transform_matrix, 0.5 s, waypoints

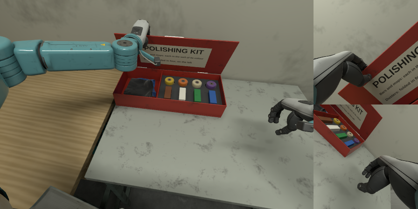R 523 -234 952, 0 0 -100, 97 25 0, 28, tips 15 25 124, 21 68 125, 4 68 125. L 679 266 1073, 71 15 -68, -67 -14 -73, 5, tips 16 -39 122, 21 -59 124, 4 -60 123. Base. Head 20 49. Camera 143 27 1356, 62 23 -75, 34 -94 0
right matrix: -0.247 0.969 0.000 0.523 0.969 0.247 0.002 -0.234 0.002 0.001 -1.000 0.952; gripper: 0.028; thumb: 0.015 0.025 0.124; index: 0.021 0.068 0.125; middle: 0.004 0.068 0.125
left matrix: 0.209 -0.669 0.713 0.679 -0.978 -0.141 0.154 0.266 -0.003 -0.730 -0.684 1.073; gripper: 0.005; thumb: 0.016 -0.039 0.122; index: 0.021 -0.059 0.124; middle: 0.004 -0.060 0.123
base: 0.000 0.000 0.000
head: 0.350 0.850

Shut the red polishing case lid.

right matrix: -0.249 0.968 0.000 0.523 0.968 0.249 0.000 -0.234 0.000 0.000 -1.000 0.952
left matrix: 0.209 -0.670 0.713 0.637 -0.978 -0.141 0.155 0.258 -0.003 -0.729 -0.684 1.053; gripper: 0.009; thumb: 0.016 -0.036 0.122; index: 0.021 -0.060 0.124; middle: 0.004 -0.062 0.124
